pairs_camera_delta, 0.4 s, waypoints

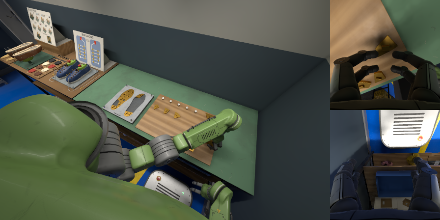R 240 506 679, 0 58 81, -89 -37 26, 126, tips 18 -74 147, 18 74 147, -18 74 147, -18 -74 147. L 263 192 681, -5 60 80, 45 73 -52, 27, tips 18 22 131, 18 -21 131, -18 -21 130, -18 21 130. Base. Head 27 54. Camera 1533, 0 -58 -81

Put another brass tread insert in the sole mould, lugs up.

R: position x=+0 y=+0 z=+0 rotation rx=+0.0 ry=+0.1 rz=-0.1 index index_x=+0 index_y=+0 index_z=+0 middle middle_x=+0 middle_y=+0 middle_z=+0 ring ring_x=+0 ring_y=+0 ring_z=+0 | L: position x=+0 y=+12 z=+14 rotation rx=+0.0 ry=-3.4 rz=-5.2 grip=-2 thumb thumb_x=+0 thumb_y=-2 thumb_z=+0 index index_x=+0 index_y=+1 index_z=+0 middle middle_x=+0 middle_y=+1 middle_z=+0 ring ring_x=+0 ring_y=-1 ring_z=+0 | base forward=+0 left=+0 turn_left=+0.0
